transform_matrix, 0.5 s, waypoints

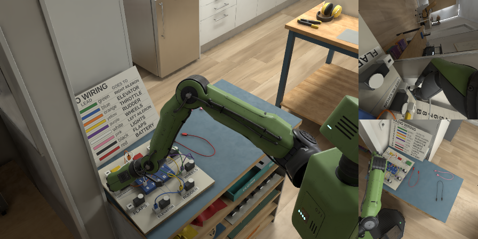R 586 -473 952, 24 -62 -75, 95 32 5, 2, tips 15 34 125, 16 58 126, 7 45 63, -10 43 56. Base. Camera 572 355 1941, -22 -72 -66, -94 33 -4
matrix: -0.205 0.948 0.244 0.586 0.720 0.315 -0.618 -0.473 -0.663 0.049 -0.747 0.952; gripper: 0.002; thumb: 0.015 0.034 0.125; index: 0.016 0.058 0.126; middle: 0.007 0.045 0.063; ring: -0.010 0.043 0.056
base: 0.000 0.000 0.000

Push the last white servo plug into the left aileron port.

matrix: -0.208 0.949 0.237 0.588 0.715 0.313 -0.625 -0.475 -0.667 0.040 -0.744 0.948; gripper: 0.000; thumb: 0.016 0.044 0.122; index: 0.018 0.047 0.123; middle: 0.006 0.045 0.063
